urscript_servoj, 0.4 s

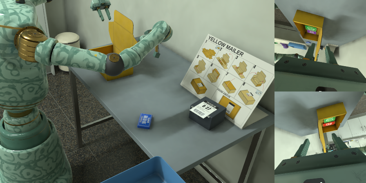R joints 86 35 -58 64 145 -102 -34, 620 -161 219, -3 75 -66, -100 -4 -1, 76. L joints 97 52 -82 65 162 -96 -48, 601 276 214, 4 -76 -65, 100 5 0, 35. Torso joints 254. Base. Camera -44 -1344 864, 39 73 -56, 89 -46 3
servoj([1.4955, 0.6114, -1.0037, 1.1169, 2.5259, -1.7853, -0.6005]) # right
rq_move(79) # right
servoj([1.6854, 0.9049, -1.4232, 1.1356, 2.8288, -1.6760, -0.8390]) # left
rq_move(174) # left
set_torso([0.254])
set_base([0.000, 0.000, 0.0000])

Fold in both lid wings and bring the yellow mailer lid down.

servoj([1.4566, 0.5278, -1.0241, 1.0910, 2.4564, -1.7177, -0.6200]) # right
rq_move(186) # right
servoj([1.5072, 0.8252, -1.2400, 1.1753, 2.6505, -1.6110, -0.7748]) # left
set_base([0.000, 0.000, 0.0001])
